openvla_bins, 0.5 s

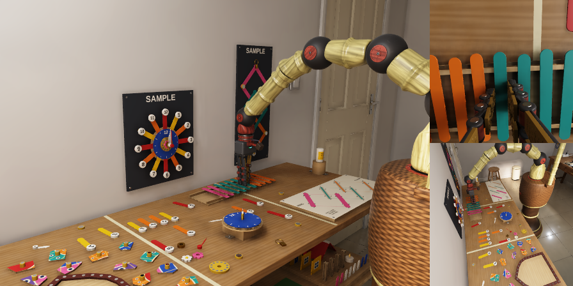R 130 162 1600, 0 98 22, -72 15 -68, 18. Base. Camera 527, 1 -98 -21

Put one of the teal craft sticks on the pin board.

199 116 101 127 178 139 30 128 128 128
